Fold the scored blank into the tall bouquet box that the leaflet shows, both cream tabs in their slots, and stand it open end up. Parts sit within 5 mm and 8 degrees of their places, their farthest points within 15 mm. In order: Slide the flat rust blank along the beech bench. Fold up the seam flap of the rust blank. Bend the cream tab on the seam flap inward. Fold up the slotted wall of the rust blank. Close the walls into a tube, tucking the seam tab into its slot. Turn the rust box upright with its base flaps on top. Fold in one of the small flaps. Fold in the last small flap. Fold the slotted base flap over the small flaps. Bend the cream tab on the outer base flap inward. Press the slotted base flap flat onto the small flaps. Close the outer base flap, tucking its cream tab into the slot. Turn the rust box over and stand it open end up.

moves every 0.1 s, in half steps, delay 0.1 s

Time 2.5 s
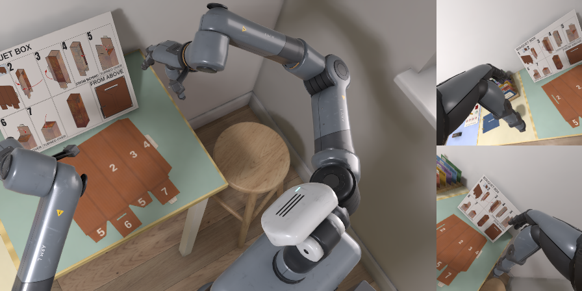C562 R501762427500600499429500570096t517487622i529606623m506607625r482607621e598750430 L431758362501600501570500429096t517513622i529394623m506393625r482393621e449752263

B485500467
R508496500 L508496500 B478501449
L514492500 B475501440
B474502440
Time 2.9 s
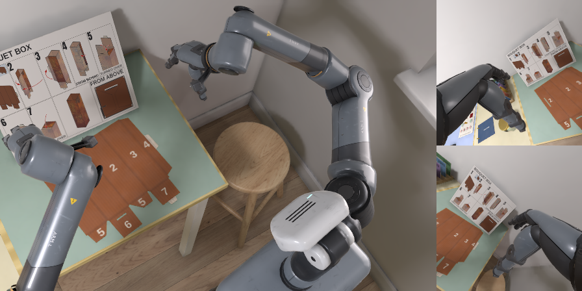C562 R519762429500600499437501578096t517487622i529606623m506607625r482607621e613750423 L443758372501600500562500422096t517513622i529394623m506393625r482393621e450752269

B477501449
B483501464
B492500484
R486502501 L487504499
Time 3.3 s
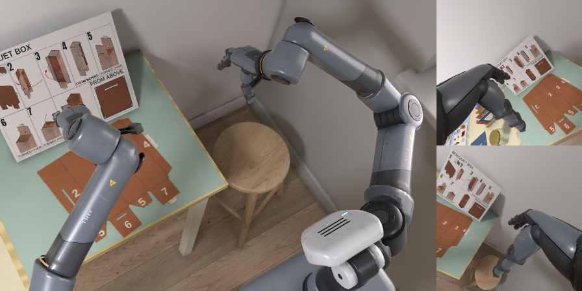C562 R546761428499600500449500586096t517487622i529606623m506607625r482607621e638750408 L462757383500600500551500414096t517513622i529394623m506393625r482393621e452752282

hold
hold
hold
hold
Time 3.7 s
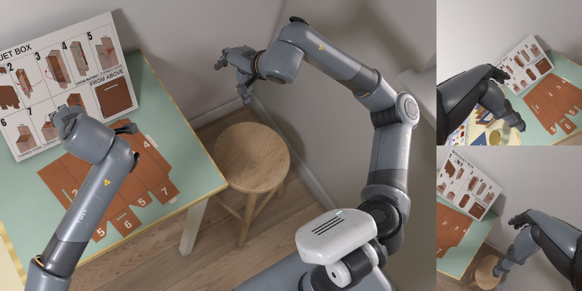C562 R543762429500600499448501586096t517487622i529606623m506607625r482607621e638750407 L459758383501600500551500414096t517513622i529394623m506393625r482393621e453752282

R504498498 L504498498
hold
hold
E500503
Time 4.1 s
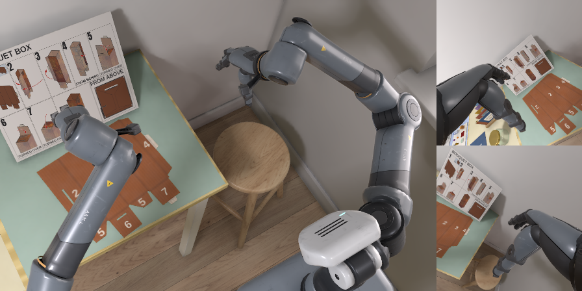C562 R544761429500600499448500586096t517487622i529606623m506607625r482607621e638750407 L460758382501600500551500414096t517513622i529394623m506393625r482393621e452752282

E499516
E498530
E497533
hold
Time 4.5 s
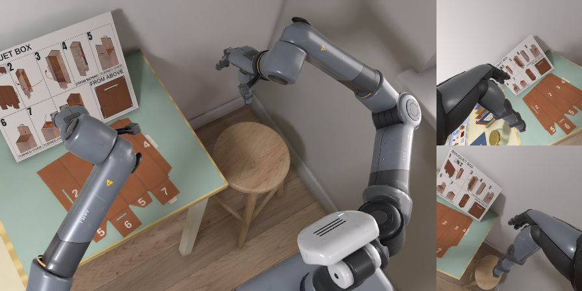C562 R544761429500600499449500586096t517487622i529606623m506607625r482607621e638750407 L460758382501600500551500414096t517513622i529394623m506393625r482393621e452752282

hold
hold
hold
L501498498
hold
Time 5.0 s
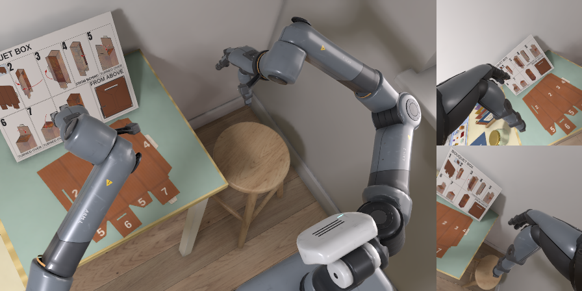C562 R544762429500600499449500586096t517487622i529606623m506607625r482607621e639750407 L460758383501600500551500414096t517513622i529394623m506393625r482393621e452752282

R498500499
R498500499
R498500496497500501500
R495502492495500504500
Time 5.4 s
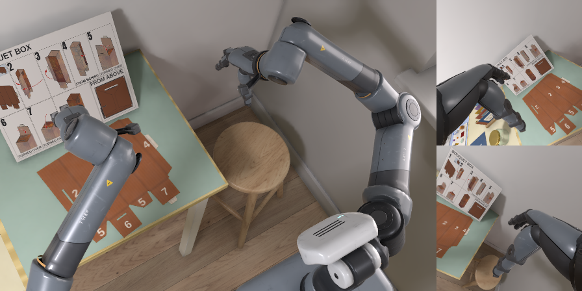C562 R544762429500600499449500586096t517487622i529606623m506607625r482607621e638750407 L460758382501600500551500414096t517513622i529394623m506393625r482393621e452752282

R490506485490498508500
R485510477485498510500
R483510474478498513500e500510500
R478510466474498517500e501512498
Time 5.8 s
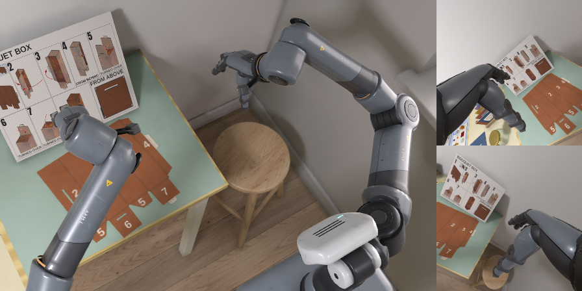C562 R541763425495600492448504585096t517487622i529606623m506607625r482607621e638752408 L460758382501600500551500414096t517513622i529394623m506393625r482393621e452752282

R475510460468500518500e500520500
R473506451462500522500e503522499
R471500448456502523500e503528499 L500500500
R470494445451504524500e501530498
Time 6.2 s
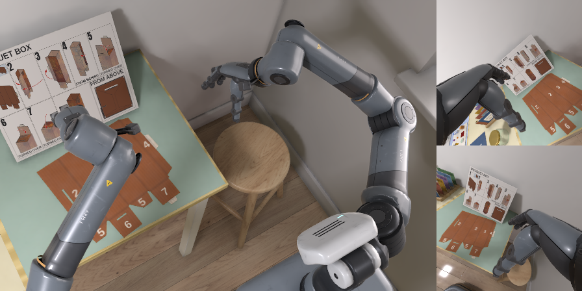C562 R536764416481593469446517582096t517487622i529606623m506607625r482607621e638756407 L460758382501600500551500414096t517513622i529394623m506393625r482393621e453752282

R471484443444506527500e502532497
R474474445437508528500e503536495
R477464449430508528500e501540494
R480452460423510529500e502542492
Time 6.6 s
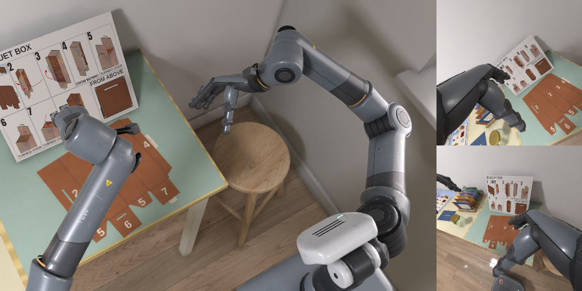C562 R529760402463567435444539573096t517487622i529606623m506607625r482607621e638763407 L460758382501600500551500414096t517513622i529394623m506393625r482393621e452752282

R484440472416514527500e503544490
R491432488410514523500e504544489
R496424507402514524500e504548486
R502420529393516523500e504552481
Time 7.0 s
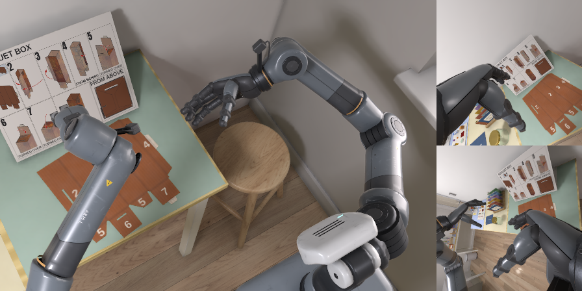C562 R524745395448508415439566544096t517487622i529606623m506607625r482607621e639772405 L460758382501600500551500414096t517513622i529394623m506393625r482393621e452752282

R506420552386516521500e503556479
R507426574377514520500e500558477
R503440585372514520500e496558475
R494458580376512517500e489554475
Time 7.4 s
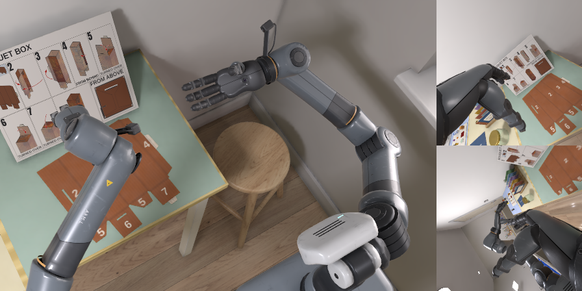C562 R525725407443436448430571489096t517487622i529606623m506607625r482607621e640783401 L460758382501600500551500414096t517513622i529394623m506393625r482393621e452752282

R484478563388508513500e485548477
R475492539403506507500
R469500517414506505500
R469506501422504503500
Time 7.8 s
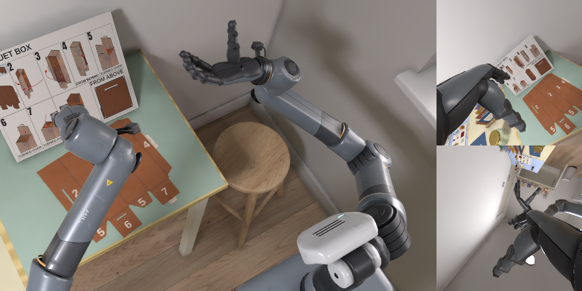C562 R522719424449416519423535447096t517487622i529606623m506607625r482607621e637793396 L460758382501600500551500414096t517513622i529394623m506393625r482393621e452752282

R474512489426504500500
R481518484428504499500
R489530484429506498500
R494544490430508493500e477524484
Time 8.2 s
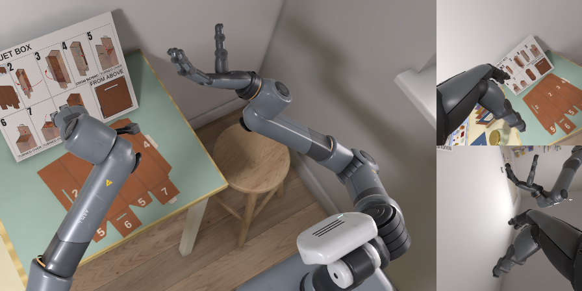C562 R517722425451441564421500439096t517487622i529606623m506607625r482607621e630800393 L460758382501600500551500414096t517513622i529394623m506393625r482393621e452752282

R498572503427508487500e481524482
R503616523421508476500e491526476
R510664543417508463500e506530471
R516692547422504456500e518528469
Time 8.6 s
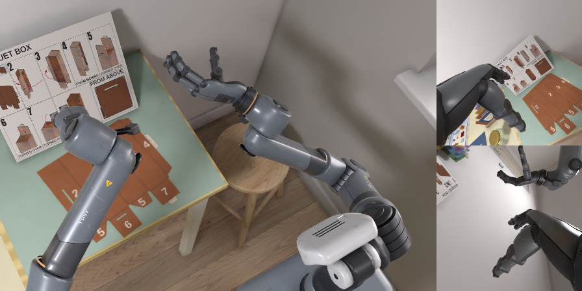C562 R516741427452491587416476451096t517487622i529606623m506607625r482607621e627806388 L460758382501600500551500414096t517513622i529394623m506393625r482393621e452752282

R523698537432496458500e527524470
R531688523439492462500e532520470
R538674506443488466500e532518470
R543660490446484473500e532516470
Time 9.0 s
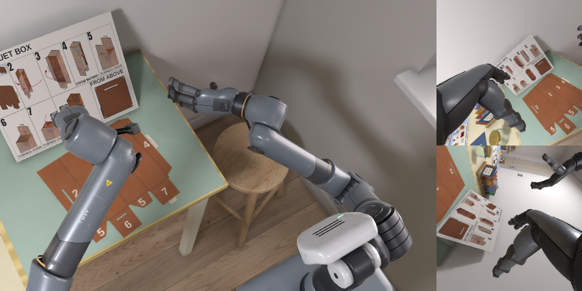C562 R521786434457550575410481461096t517487622i529606623m506607625r482607621e632811381 L460758382501600500551500414096t517513622i529394623m506393625r482393621e452752282

R545644478448484478500e531514472
R547626467451484485500e530510473
R548608459453482489500e530510473
R547592451456482492500e527508474
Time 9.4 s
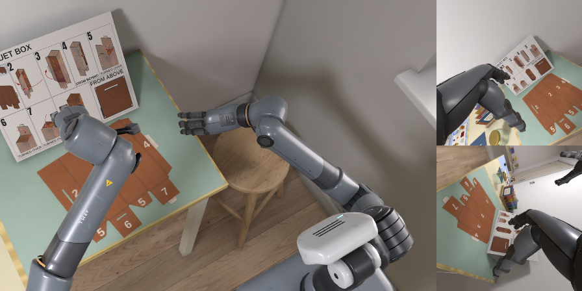C562 R531819429461581544412480458096t517487622i529606623m506607625r482607621e639814374 L460758382501600500551500414096t517513622i529394623m506393625r482393621e452752282

R544576449457482498500
R541560450460484502500
R538548451463486504500
R536536454468488507500
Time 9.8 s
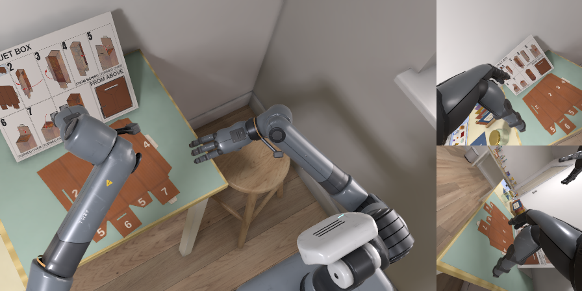C562 R541837417458590511417468454096t517487622i529606623m506607625r482607621e645816368 L460758382501600500551500414096t517513622i529394623m506393625r482393621e452752282

R532526458472490509500e520502482
R529520463474490508500e519498488
R526512469476492509500e514500488
R522508474481494509500e513500487
